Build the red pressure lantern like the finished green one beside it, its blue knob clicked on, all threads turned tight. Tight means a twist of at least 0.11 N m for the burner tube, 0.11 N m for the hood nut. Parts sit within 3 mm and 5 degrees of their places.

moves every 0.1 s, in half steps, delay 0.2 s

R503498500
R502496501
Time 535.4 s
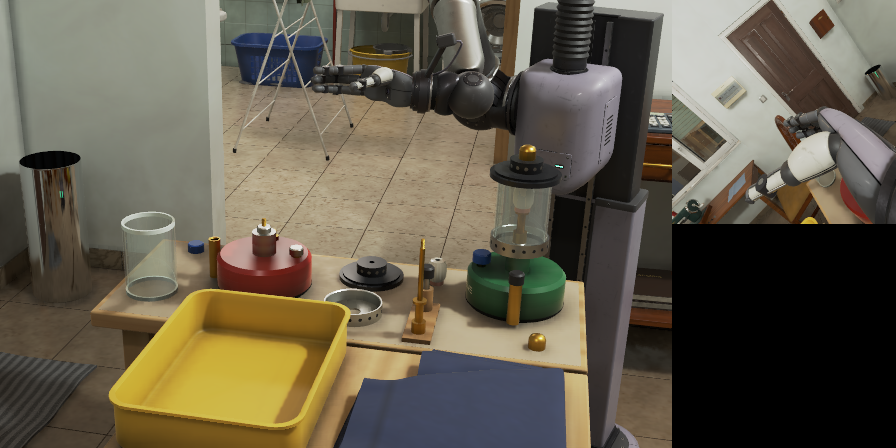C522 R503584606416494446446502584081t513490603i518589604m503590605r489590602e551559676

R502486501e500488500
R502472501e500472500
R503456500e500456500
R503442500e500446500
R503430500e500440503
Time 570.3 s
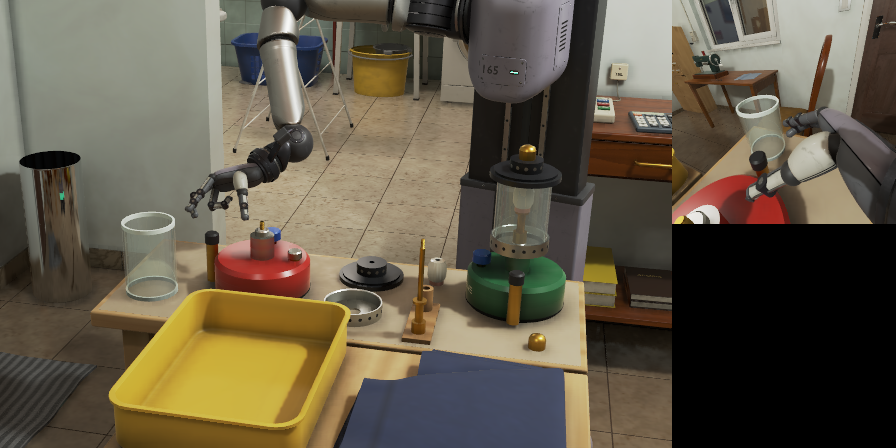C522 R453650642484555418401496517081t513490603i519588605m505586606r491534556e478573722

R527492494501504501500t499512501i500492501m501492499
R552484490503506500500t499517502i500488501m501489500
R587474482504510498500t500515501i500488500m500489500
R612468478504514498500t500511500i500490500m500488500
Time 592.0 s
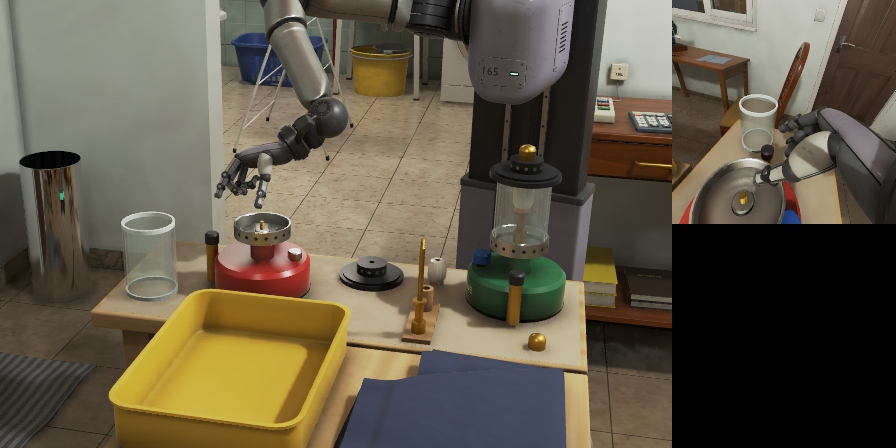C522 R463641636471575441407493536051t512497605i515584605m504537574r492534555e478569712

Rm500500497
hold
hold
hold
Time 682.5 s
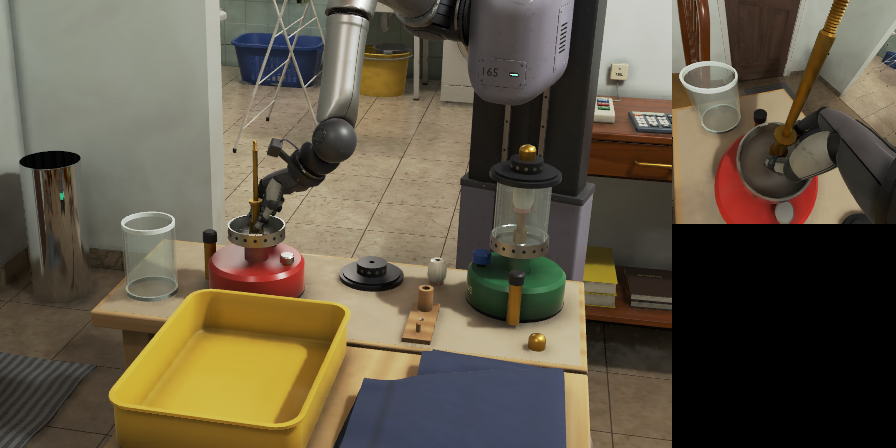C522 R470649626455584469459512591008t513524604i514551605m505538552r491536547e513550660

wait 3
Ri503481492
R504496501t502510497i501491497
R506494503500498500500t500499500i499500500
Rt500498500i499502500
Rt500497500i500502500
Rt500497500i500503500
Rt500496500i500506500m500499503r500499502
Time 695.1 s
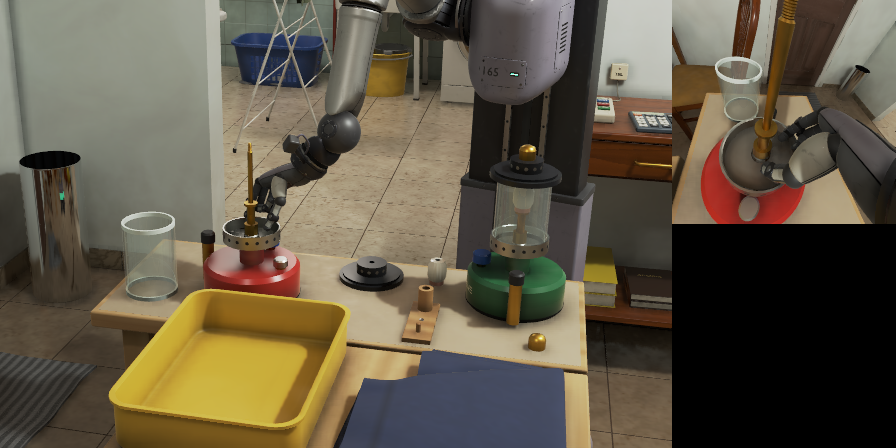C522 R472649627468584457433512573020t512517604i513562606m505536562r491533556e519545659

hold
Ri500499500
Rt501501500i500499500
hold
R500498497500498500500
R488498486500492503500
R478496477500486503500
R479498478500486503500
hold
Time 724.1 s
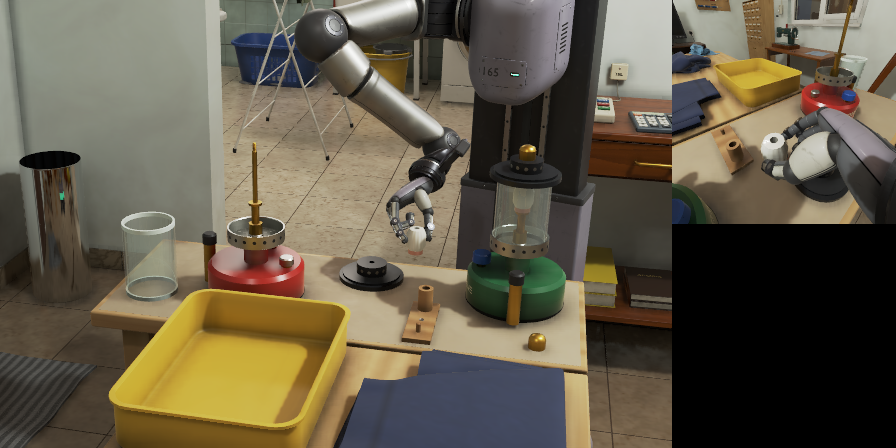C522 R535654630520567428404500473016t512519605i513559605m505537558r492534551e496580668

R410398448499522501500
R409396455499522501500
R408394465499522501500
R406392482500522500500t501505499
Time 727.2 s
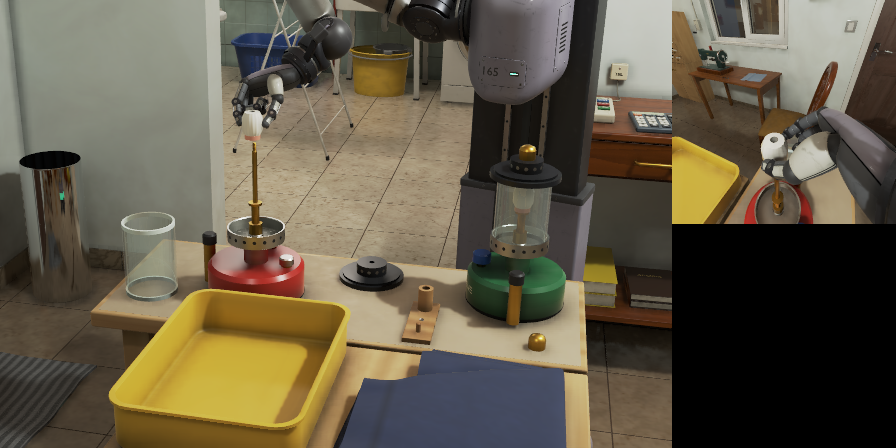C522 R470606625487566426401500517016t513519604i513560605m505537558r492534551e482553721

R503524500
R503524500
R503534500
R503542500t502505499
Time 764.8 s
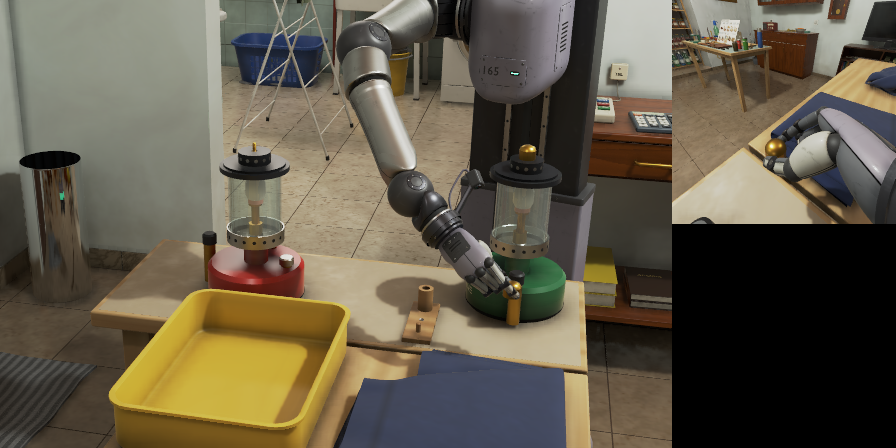C522 R564648574573568504506500400011t513523604i513556605m505538553r491535547e512578655

R411384503500522500500
R407388510500528500500
R402396519500532500500
R398408532500540500500
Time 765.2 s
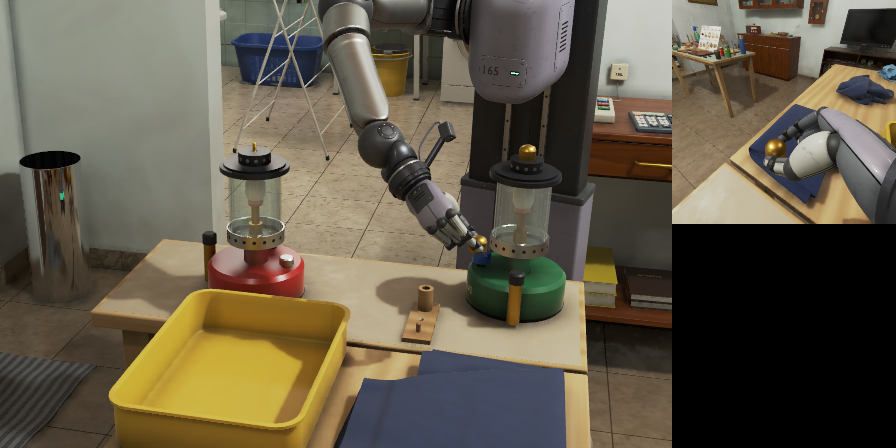C522 R551631573573568497496500400011t513524604i513556605m505538553r491535547e506567659

R399422543500544500500
R403438553500548500500
R408454560500548500500
R412464564500550500500
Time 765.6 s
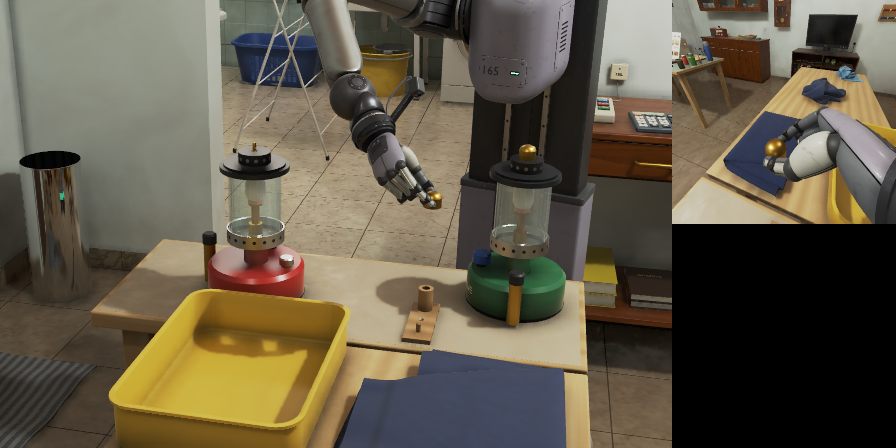C522 R533616579570568478470500404011t513524604i513556605m505538553r491535547e496551674

R415468564500550500500
R418470563500550500500
R418472563500550500500
R418472563500550500500e477490585
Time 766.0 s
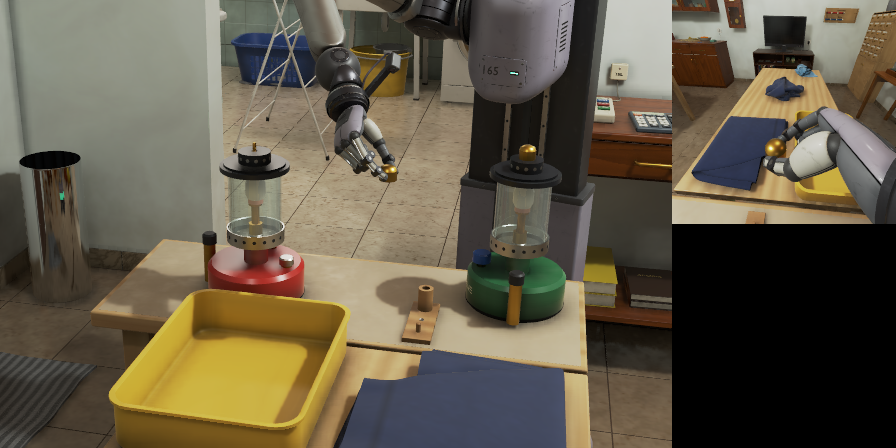C522 R518611588561568460445500416011t513524604i513556605m505538553r491535547e489546689

R417472562500550500500e483490582
R417472562501550501500e488490578
R419470562501550501500
R419472562501550501500
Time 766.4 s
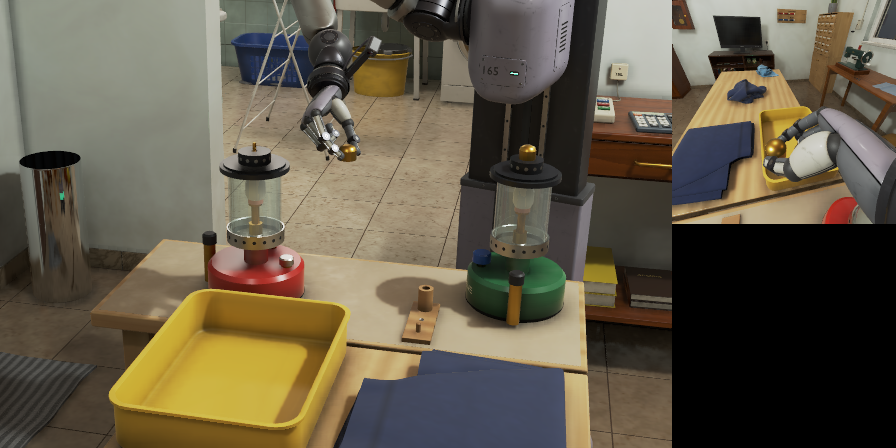C522 R503606598548568444424500435011t513524604i513556605m505538553r491535547e486544703

R419474562500550500500
R421478563500550500500
R422486565500550500500
R427496569500550500500
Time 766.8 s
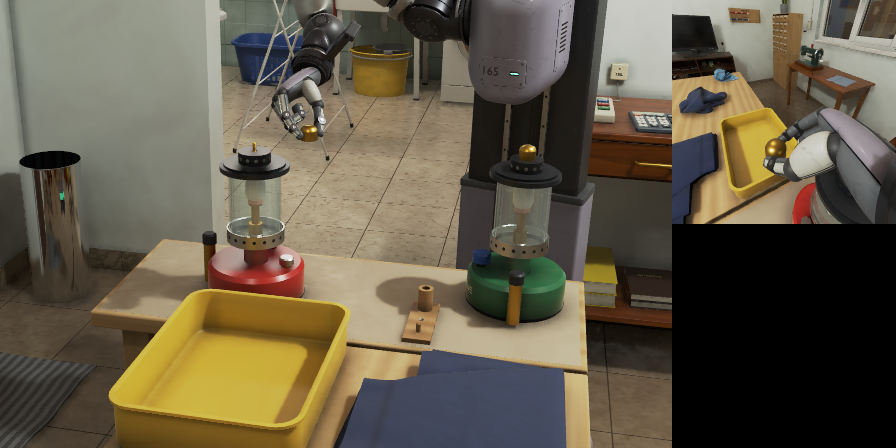C522 R489602607530568433409500459011t513524604i513556605m505538553r491535547e485544714

R430506571500550500500
R435514571501548501500e490534547
R441522565501544501500e489534542
R458532549501532501500
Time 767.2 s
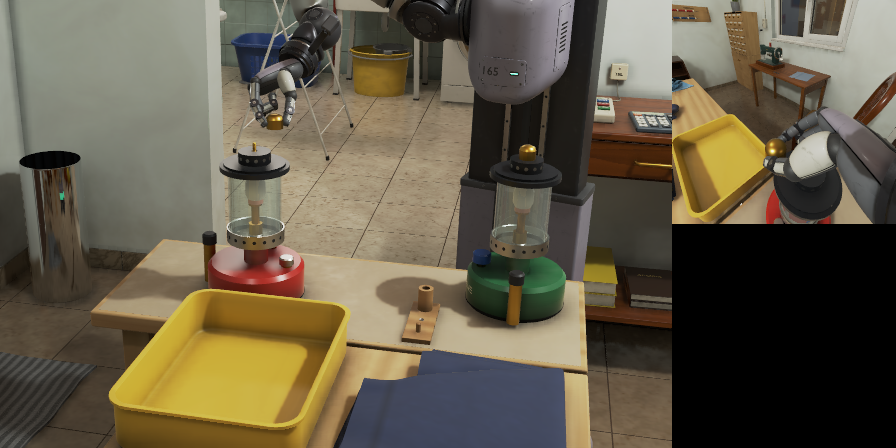C522 R476602618511568427401500485011t513524604i513556605m505538553r491535547e484547723

R475540531500520500500
R489532515
hold
hold
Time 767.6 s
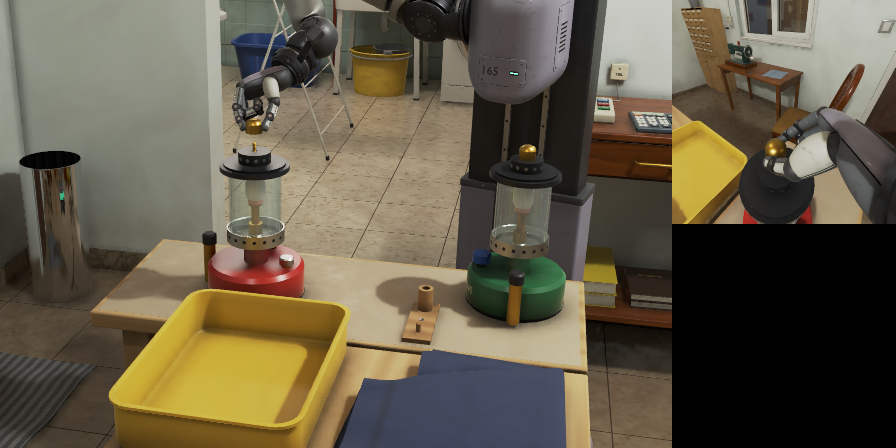C522 R470608625500568427400500499011t513524604i513556605m505538553r491535547e483552726

hold
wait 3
R503500497
hold
hold
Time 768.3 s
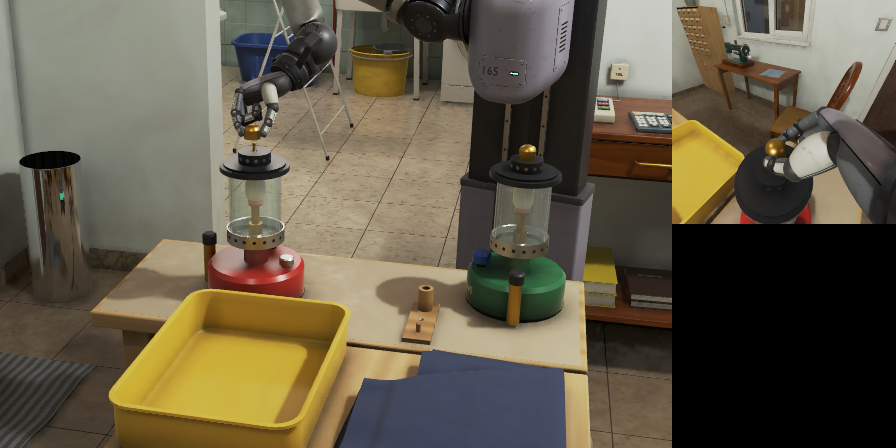C522 R470609625500568427400500500011t513524604i513556605m505538553r491535547e482552726

hold
hold
R504500498
R507502498
R508506500
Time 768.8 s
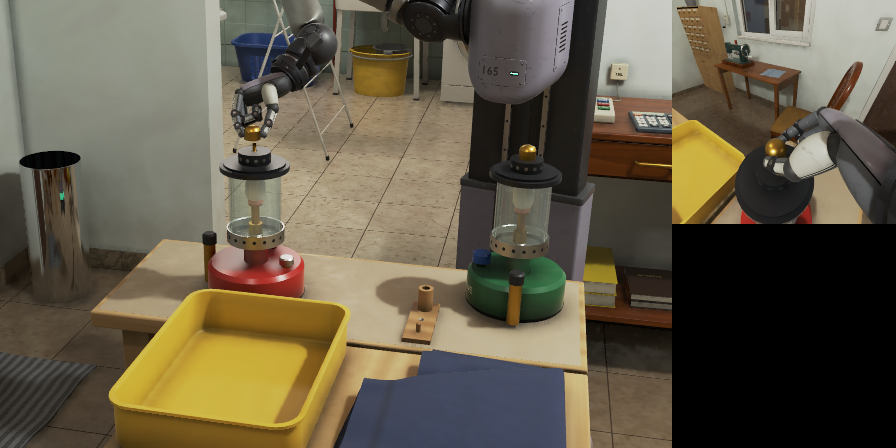C522 R470609625500568427400500500011t513524604i513556605m505538553r491535547e482552725

R508510500
R506512500
R503514500
R503512500
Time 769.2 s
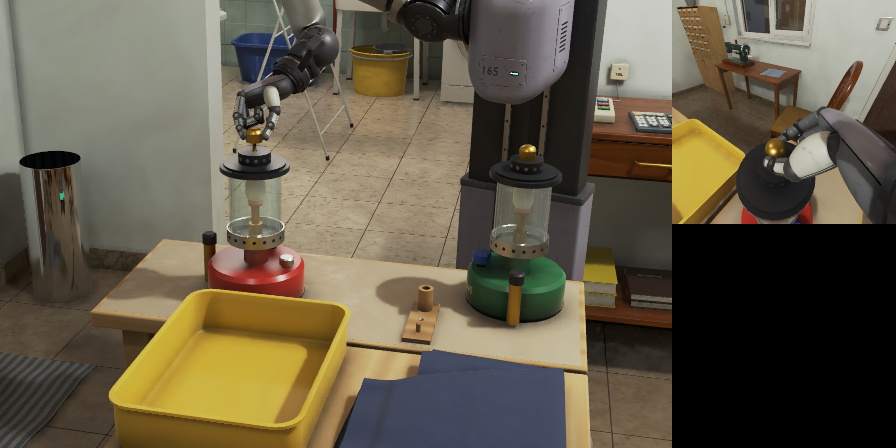C522 R471610625500568427400500500011t513524604i513556605m505538553r491535547e482552725

R503512500
R503510500
hold
hold
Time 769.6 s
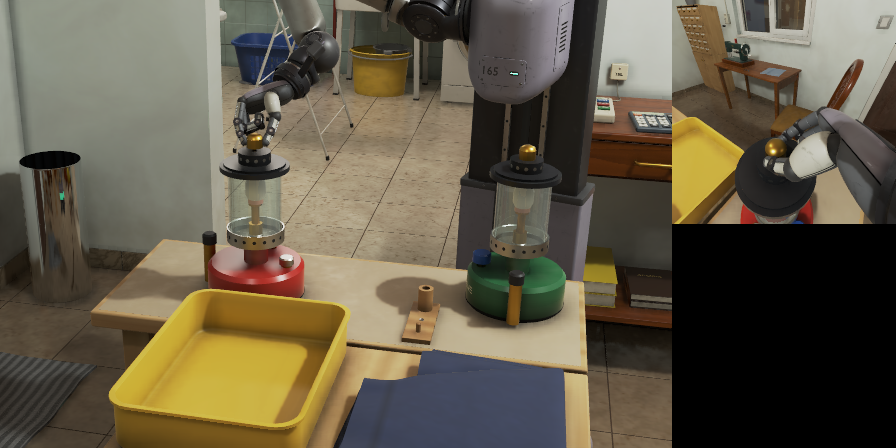C522 R471613625500568427400500500011t513524604i513556605m505538553r491535547e482553723

hold
R504500498500512500500
R504500498500528500500
R507498498500548500500
R508498497500564500500
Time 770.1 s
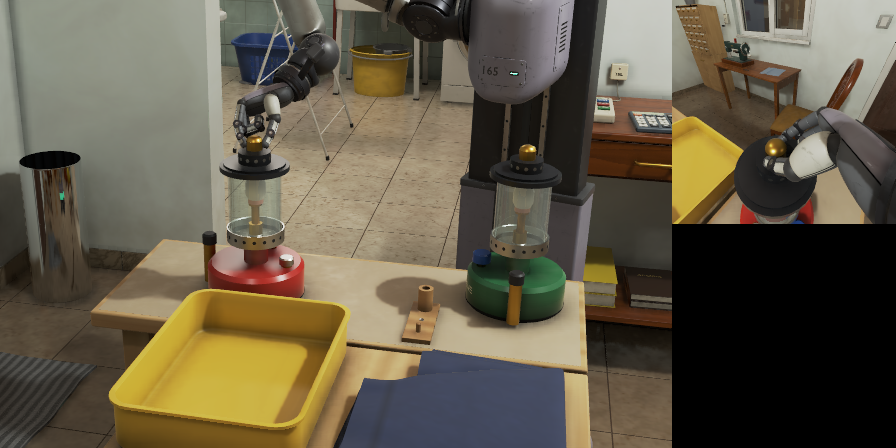C522 R471613625498568427400500503011t513524604i513556605m505538553r491535547e482552721

R510498495501574501500
R511498494501578501500
R511498494500580503500
R510498492499580501500t502511497i502489497r500501500
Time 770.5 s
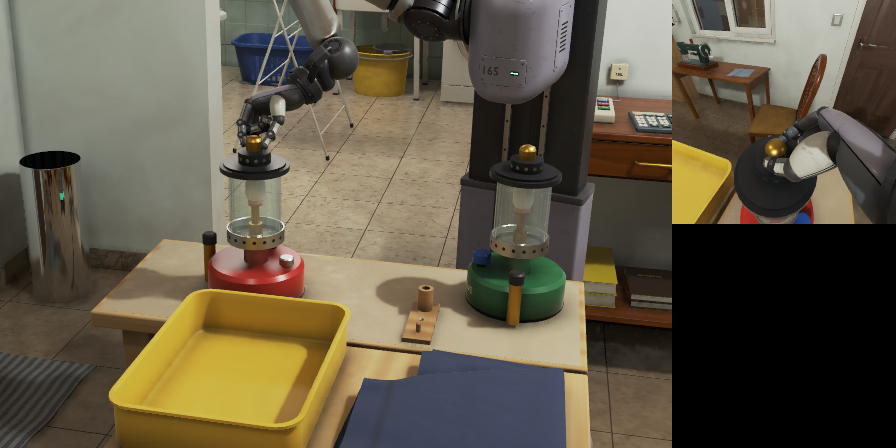C522 R471613625474568432407500536011t512523605i513555605m505538553r491535547e485546703

R510498492499580501500
R508498491500580500500i501489497
R509498490500582500500
R507500490500582500500e558512404
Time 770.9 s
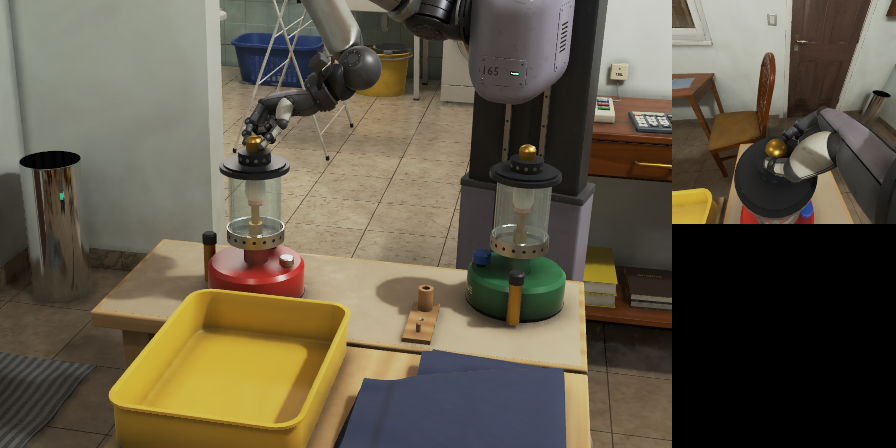C522 R471613624447568450432500573011t512523604i513555605m505538553r491536547e491547686

R507500490500582500500e570504405
R505498488500578500500e576504410
R504496490500568500500e567510426
R502496491499554501500e554514444
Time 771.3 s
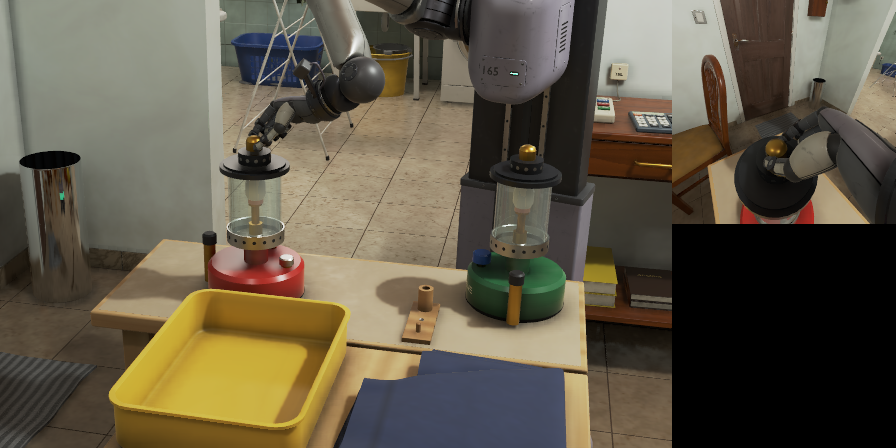C522 R471614624432568475465500594011t512523604i512556605m505538553r491536547e498548674

R503496494499534501500
hold
hold
hold
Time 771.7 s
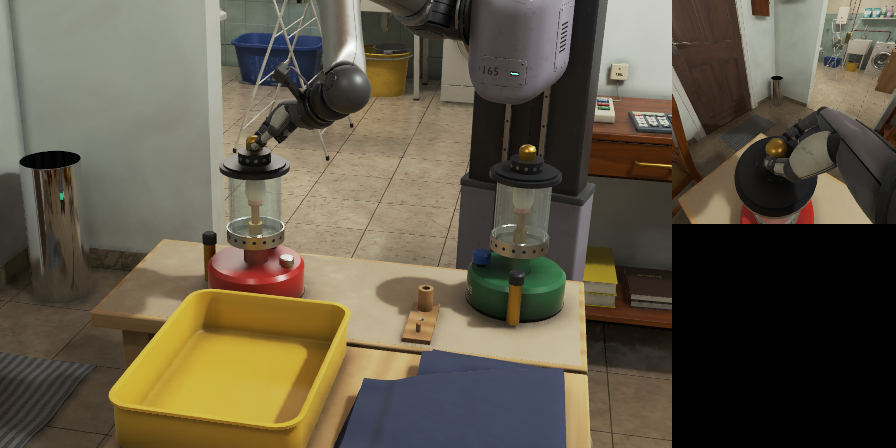C522 R471614624427568499498499600011t512524604i512556606m505538553r491536547e507550664

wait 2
R501498499500496500500t501505499i501494499
R501498499500494500500t500499500i500499500
R503498500500492500500t500498500i500501500
R501498501500488500500t500497500i500502500
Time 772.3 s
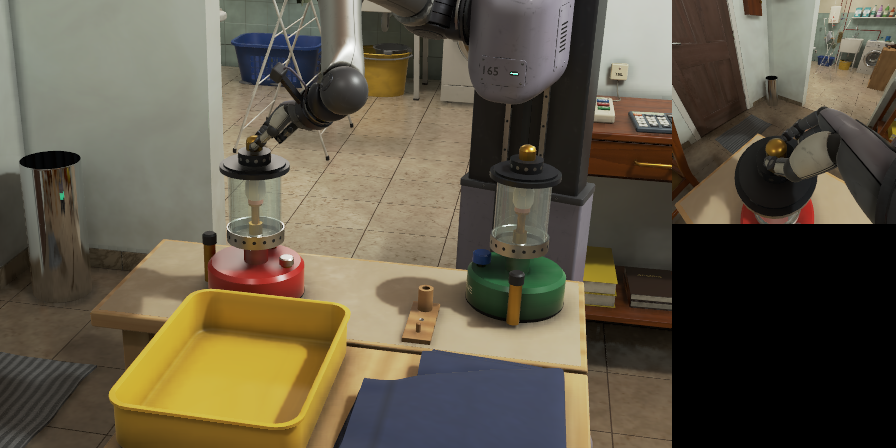C522 R471614623427568500500499600011t512524604i512557606m505538553r491536547e508550664

R500498503500480497500t500496500i500503500
R500498506500466497500t500495500i500504499m500499502r500499502
R498496509500438494500m500500505r500498505
R496496513501412493500t501497500i501501499m500500505r500498506
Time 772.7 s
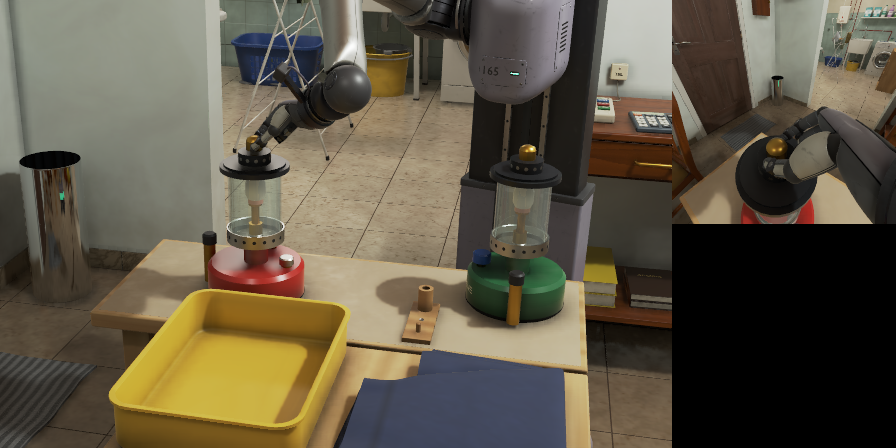C522 R471614623428569494492499600016t512520604i512561606m505538553r491536547e506547666

R495496514505392491500m500500505r500499505
R495496514507382490500m500500505r500499503
R495496512508378491500m500499504r500500502
R498498509510378492500
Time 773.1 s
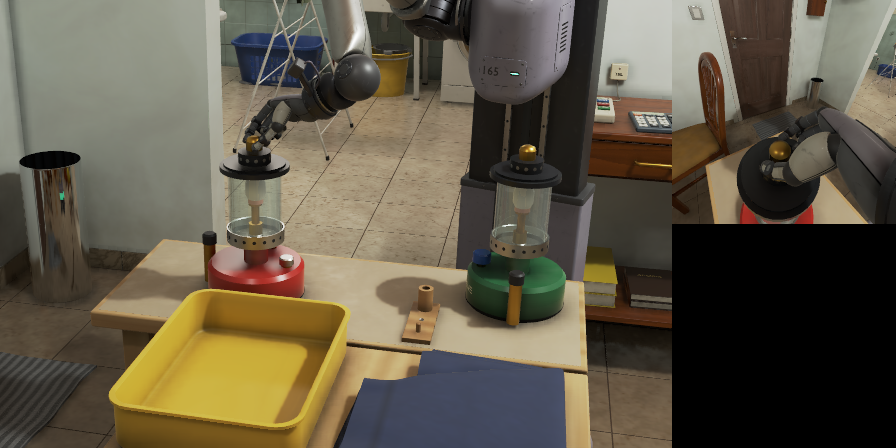C522 R470613624440571463447499585020t513517604i513562605m505537559r492534553e501537680

R497498506511376494500r500500501
R499498504511376497500
R499498501511376497500
R497500500511376499500t499501500
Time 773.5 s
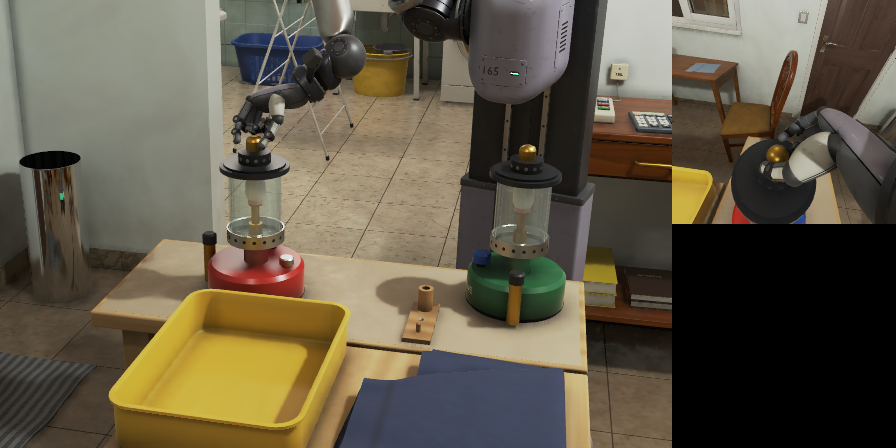C522 R469613624473575440409500540021t513516604i513562605m505536562r492534555e495533697

R496498496509376502500
R494498495506376503500
R494496495503376503500
R497498494501376501500
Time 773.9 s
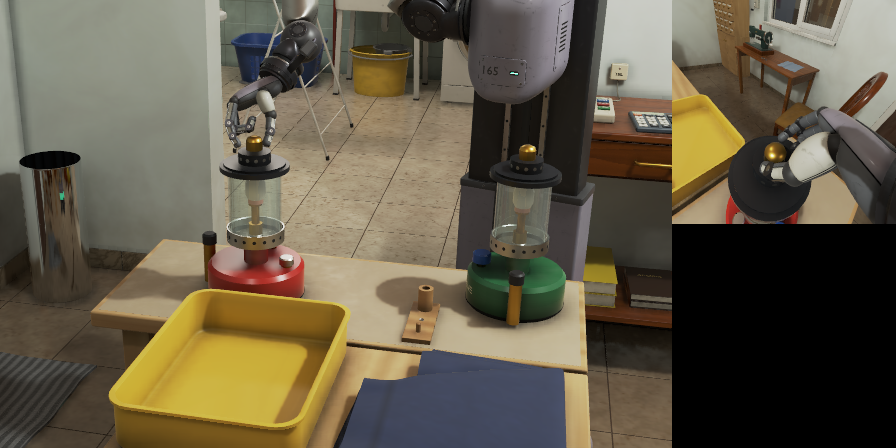C522 R470613624521579443406500465020t512516604i513562605m505536562r492534555e490535717

R497498494500376500500
R497500494500376500500
R500500494501378499500
R503500494501380499500
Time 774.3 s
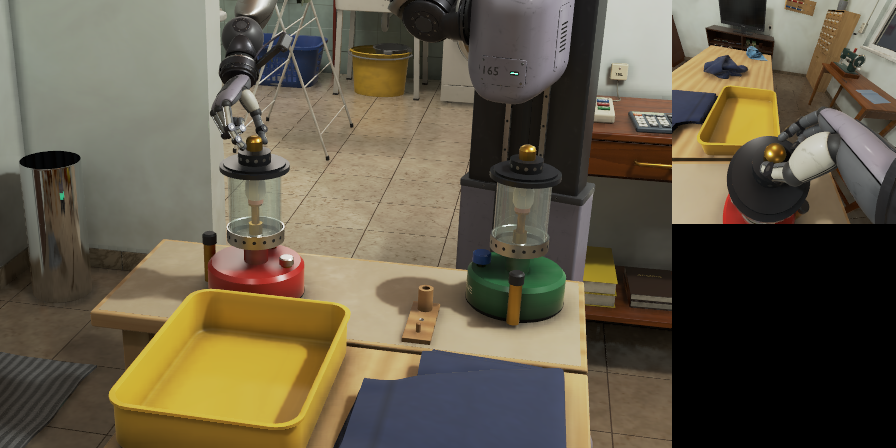C522 R470613623549580465443499418021t512516604i513562605m505536562r492534555e488539714

R505498494501396499500t500501500
R507498495501418499500
R507496498500448497500
hold
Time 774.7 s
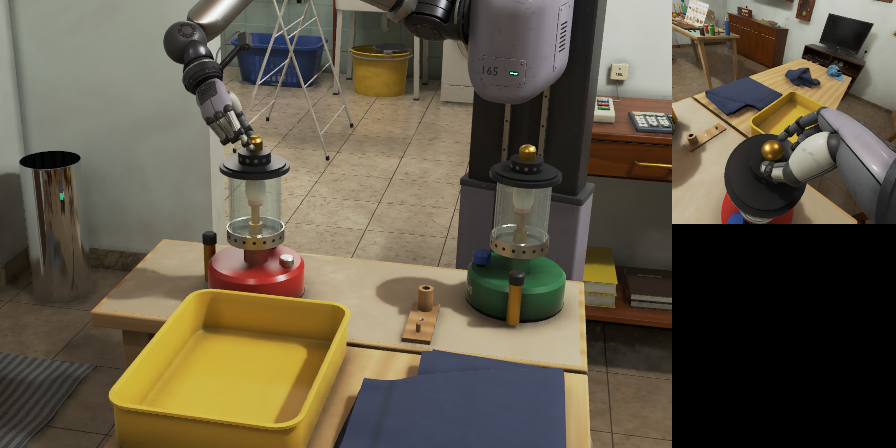C522 R469613623559580506511500401020t512517604i513562605m505536562r492534555e485554693

hold
R504496501
hold
hold
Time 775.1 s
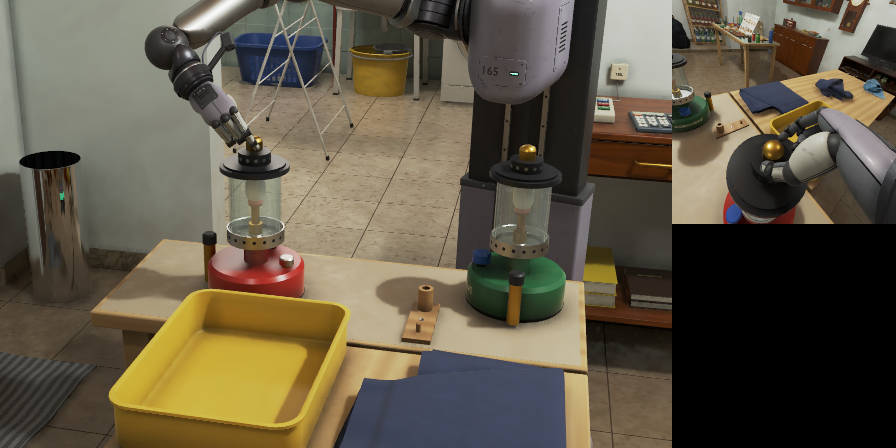C522 R470613623558580516527500404020t512517604i513562605m505536562r492534555e485558689

hold
hold
R503498503
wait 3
Rt500504500i499497501
Rt500505500
